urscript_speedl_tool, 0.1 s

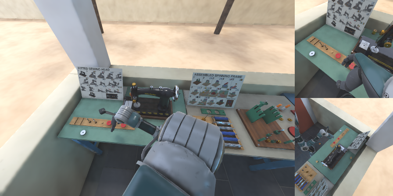R -223 629 287, -42 84 -36, -15 32 93, 52, tips 15 14 124, 24 80 125, 7 80 125, -10 40 66, -21 39 60. Base. Head -57 50. Camera 797, 0 77 64, 100 0 0

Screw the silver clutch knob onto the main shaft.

speedl(in_tool([0.196, 0.077, 0.129, -0.15, -0.47, -0.52]), a=5)
rq_move(116)
set_thumb([0.000, 0.000, 0.000])
set_index([0.000, 0.000, 0.000])
set_middle([0.000, 0.000, 0.000])
set_ring([0.000, 0.000, 0.000])
set_little([0.000, 0.000, 0.000])
set_base([0.000, 0.000, 0.00])
set_head([0.00, 0.00])
